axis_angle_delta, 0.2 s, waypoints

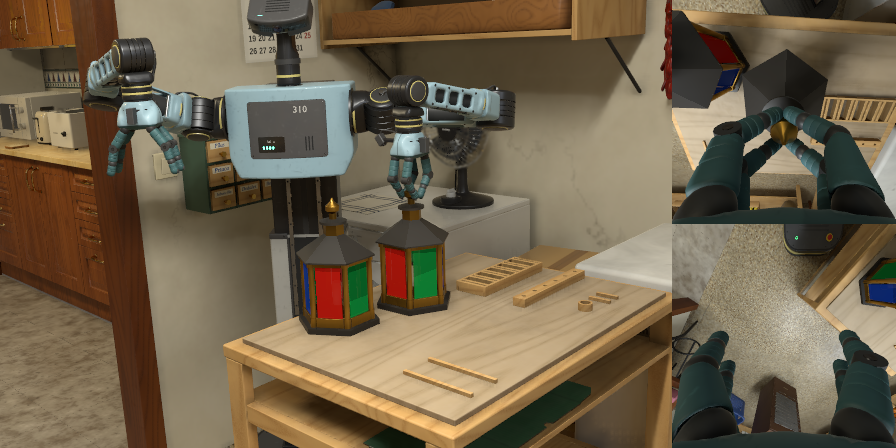R 524 -218 374, 0 0 -100, 0 100 0, 112, tips 19 -66 131, 19 66 131, -19 66 131, -19 -66 131. L 339 306 266, 0 0 -100, -80 60 0, 0, tips 19 7 130, 19 -9 130, -19 -9 130, -19 9 130. Base. Camera 2026 359 616, -96 -13 -24, -12 99 -6

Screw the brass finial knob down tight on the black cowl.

right position: 0.0 0.0 0.0; rotation: -0.87 -0.49 -0.01 0.1
left position: 0.0 0.0 0.1; rotation: -0.04 0.06 1.00 0.3; thumb: -0.1 0.0 -0.1; index: 0.0 0.4 -0.2; middle: 0.0 0.2 -0.2; ring: 0.0 -0.4 -0.2
base: 0.0 0.0 0.0
